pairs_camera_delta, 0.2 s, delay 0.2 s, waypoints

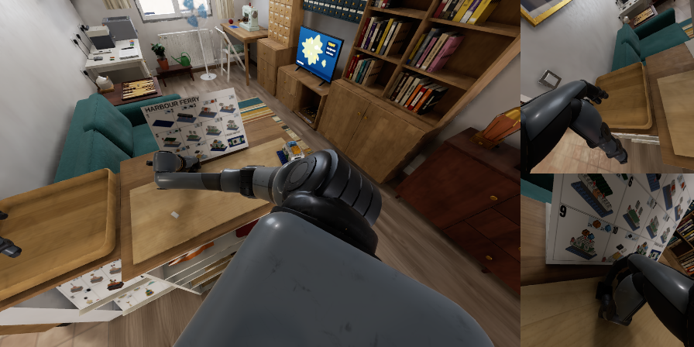R -326 -2 833, -1 63 78, 29 -74 60, 8, tips 17 29 107, 25 61 109, 6 44 71, -13 40 63. L -519 122 347, 0 63 78, 85 41 -34, 96, tips 17 13 122, 29 -106 123, 6 -107 125, -18 -107 121. Base. Head -58 51. Camera 658, 0 -63 -78

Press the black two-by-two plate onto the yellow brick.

R: position x=+1 y=-5 z=-6 rotation rx=-0.2 ry=+0.5 rz=-0.5 grip=-8 thumb thumb_x=+1 thumb_y=+3 thumb_z=-1 index index_x=+0 index_y=-4 index_z=-2 middle middle_x=+0 middle_y=+0 middle_z=-4 ring ring_x=+0 ring_y=+1 ring_z=-4 | L: position x=+0 y=-1 z=+1 | base forward=+0 left=+0 turn_left=+0.0
